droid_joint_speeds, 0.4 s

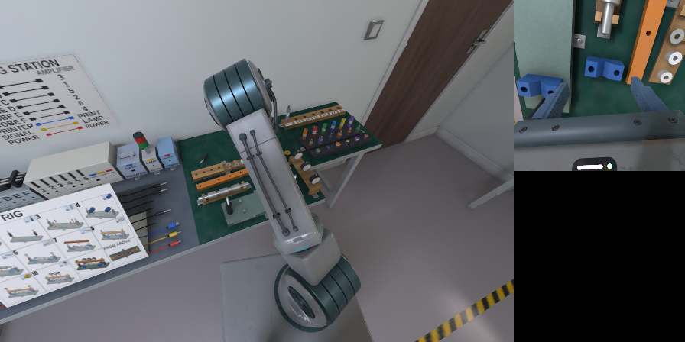R joints -31 42 -34 110 37 39 37, 537 35 102, 0 0 -100, 89 45 0, 88. Torso joints 565. Base. Head -9 52. Camera -2 139 770, 61 -9 -78, -15 -99 0

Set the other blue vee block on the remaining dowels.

[0.01, 0.22, 0.03, -0.07, 0.23, -0.08, 0.37, 0.20, 0.000, 0.000, 0.000, 0.000, 0.00, 0.00]
